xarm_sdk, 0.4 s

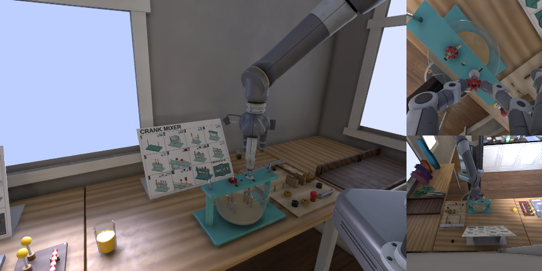R 374 339 1017, -1 0 -100, 98 -22 -1, 22, tips 0 -24 176, 30 106 171, 0 21 178, -30 114 166. Base. Camera -318 446 1342, 94 8 -32, 9 -100 1
arm.set_servo_cartesian([374.4, 339.0, 1016.8, -179.5, 0.1, 77.4])
arm.set_gripper_position(120)
arm.move_thumb(0.0, -24.0, 176.1)
arm.move_index(30.3, 105.6, 170.6)
arm.move_middle(0.0, 20.9, 177.9)
arm.move_ring(-30.3, 114.0, 166.1)
base.move(0.0, 0.0, 0.0)

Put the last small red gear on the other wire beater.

arm.set_servo_cartesian([374.2, 339.1, 1013.4, -179.5, -0.1, 77.4])
arm.set_gripper_position(37)
arm.move_thumb(0.0, -21.0, 175.2)
arm.move_index(30.3, 105.3, 170.8)
arm.move_middle(0.0, 15.4, 176.1)
arm.move_ring(-30.3, 114.4, 165.6)
base.move(0.2, 0.0, 0.0)
